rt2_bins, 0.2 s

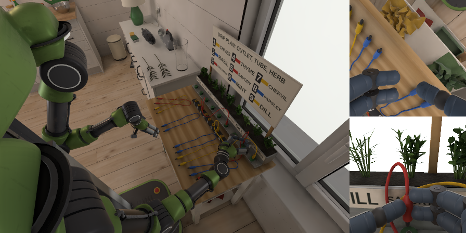R 690 -19 844, 100 8 -4, 9 -99 8, 3, tips 0 -10 126, 12 10 129, -12 10 130. L 270 223 842, 44 -21 -87, -53 73 -44, 18, tips 0 18 129, 12 -17 131, -12 -17 131. Base. Camera 242 -325 1608, 18 62 -77, 92 -38 -9

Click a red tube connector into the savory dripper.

0 126 127 124 127 129 128 255 128 128 128 128 128 128 128 128 128 128 128 128 128 128 128 217 128 128 128 128 128 128 128 128 128 128 128 128
